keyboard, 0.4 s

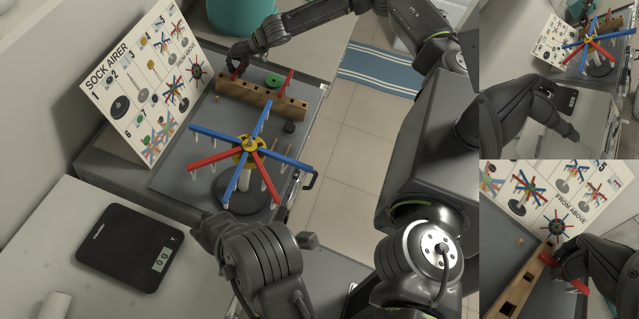R 49 857 895, -2 100 -4, -92 -1 39, 10, tips 12 28 105, 21 51 106, 5 50 106, -9 34 55, -18 33 50. L 21 595 219, 4 100 -8, 50 -8 -86, 81, tips 13 10 103, 18 -89 104, 3 -90 105, -11 -90 102, -24 -88 86. Base. Camera 939, 6 83 55, 100 -7 0

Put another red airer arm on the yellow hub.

R> r9 x10 thumb 1 13 -4 index -2 -7 -2 middle 0 -3 -2 ring 0 0 -3 little 1 0 -2
